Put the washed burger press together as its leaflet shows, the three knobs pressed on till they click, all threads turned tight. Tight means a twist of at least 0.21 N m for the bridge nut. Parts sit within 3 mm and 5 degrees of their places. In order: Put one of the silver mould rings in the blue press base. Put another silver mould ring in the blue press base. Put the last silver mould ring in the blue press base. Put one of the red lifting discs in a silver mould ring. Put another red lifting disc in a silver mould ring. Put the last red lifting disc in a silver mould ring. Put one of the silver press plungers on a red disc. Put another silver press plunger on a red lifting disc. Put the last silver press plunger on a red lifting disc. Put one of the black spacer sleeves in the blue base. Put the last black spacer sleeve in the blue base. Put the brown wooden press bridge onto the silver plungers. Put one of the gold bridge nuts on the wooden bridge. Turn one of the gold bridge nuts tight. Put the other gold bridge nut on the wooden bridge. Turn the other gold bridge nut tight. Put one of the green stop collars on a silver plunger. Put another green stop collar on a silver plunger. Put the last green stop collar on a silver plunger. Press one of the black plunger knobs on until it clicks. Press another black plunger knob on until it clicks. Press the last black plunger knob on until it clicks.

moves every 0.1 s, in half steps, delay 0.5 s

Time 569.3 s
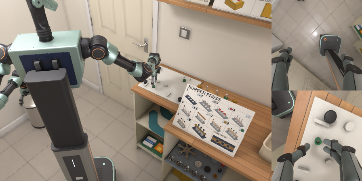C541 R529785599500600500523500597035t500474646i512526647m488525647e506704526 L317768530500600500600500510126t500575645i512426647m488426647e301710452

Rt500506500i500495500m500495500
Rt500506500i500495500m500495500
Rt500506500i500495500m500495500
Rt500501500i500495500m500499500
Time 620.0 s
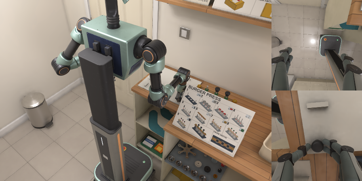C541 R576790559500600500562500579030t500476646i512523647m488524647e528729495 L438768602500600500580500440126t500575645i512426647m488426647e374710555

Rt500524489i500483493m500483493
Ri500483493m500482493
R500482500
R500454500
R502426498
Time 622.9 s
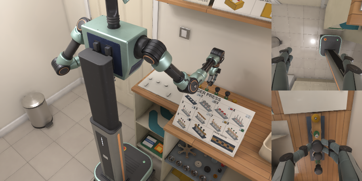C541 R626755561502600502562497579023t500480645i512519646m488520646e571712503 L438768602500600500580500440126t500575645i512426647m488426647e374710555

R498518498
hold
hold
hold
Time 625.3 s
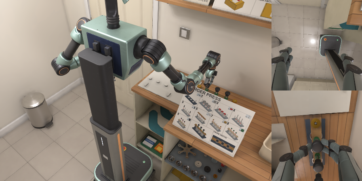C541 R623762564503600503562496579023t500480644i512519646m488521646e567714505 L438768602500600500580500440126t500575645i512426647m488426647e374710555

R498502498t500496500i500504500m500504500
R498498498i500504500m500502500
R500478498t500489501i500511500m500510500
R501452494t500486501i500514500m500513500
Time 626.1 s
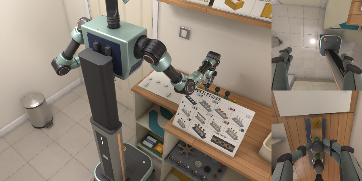C541 R623762563503600503562496579034t500475645i512525647m488526647e567714504 L438768602500600500580500440126t500575645i512426647m488426647e374710555

R531478407497500504500t500499500
R531480409
R525482425498500502500
R519486440
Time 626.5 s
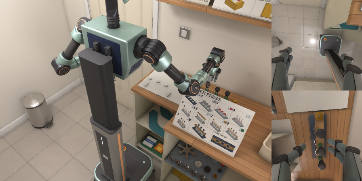C541 R626750554503600502562497578059t500462646i512537647m488538647e572711497 L438768602500600500580500440126t500575645i512426647m488426647e374710555

R509490465
R502496486
R498498498
hold
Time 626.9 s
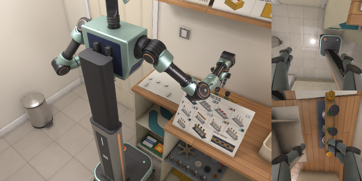C541 R633746534500600500562500578060t500461646i512538647m488538647e579702478 L438768601500600500580500440126t500575645i512426647m488426647e374710555

hold
hold
hold
hold
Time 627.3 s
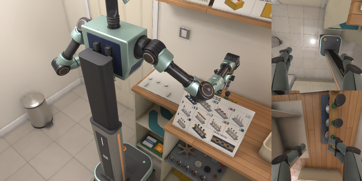C541 R635745528500600500562500578060t500461646i512538647m488538647e582695470 L438768601500600500580500440126t500575645i512426647m488426647e374710555

R496498499
hold
hold
hold
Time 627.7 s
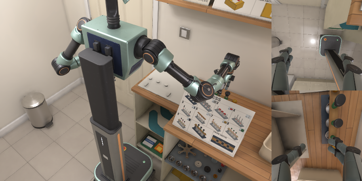C541 R635745528500600500562500578060t500461646i512538647m488538647e582695470 L438768602500600500580500440126t500575645i512426647m488426647e374710555

hold
hold
hold
hold
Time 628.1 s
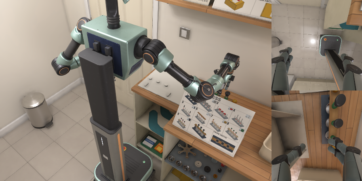C541 R635745528500600500562500578060t500461646i512538647m488538647e582695470 L438768602500600500580500440126t500575645i512426647m488426647e374710555

done
